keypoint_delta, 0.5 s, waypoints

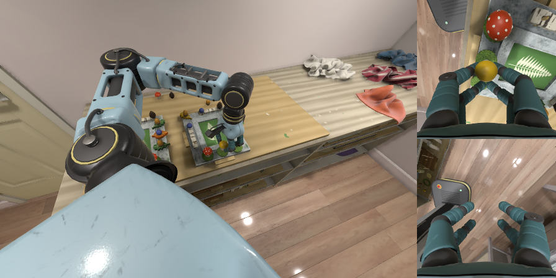R 460 371 -183, 0 100 0, 82 0 -58, 40, tips 18 -28 131, 19 28 131, -19 28 131, -19 -28 131. L 69 420 291, 0 100 0, -55 0 84, 13, tips 19 14 131, 19 -15 131, -19 -8 129, -19 7 129. Base. Head 46 53. Camera 1340, 0 80 60, 100 0 0

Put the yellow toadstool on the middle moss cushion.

R500500500496500502504500497t500500500i500500500m500500500r500500500 L500514500507501489493501510t500496499i500508497m500500500r500500500 B500500500 E500500
